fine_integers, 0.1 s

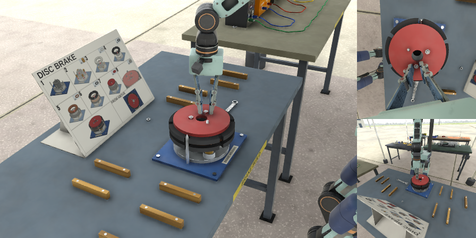R 527 214 139, 0 0 -100, 94 35 0, 21. Base. Camera 102 1173 758, 40 -74 -53, -89 -46 -3
52708,21445,13889,17836,25829,3,2065,0,0,0

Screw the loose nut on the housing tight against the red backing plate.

52674,21431,13889,17705,25912,38,2067,10,-9,-3
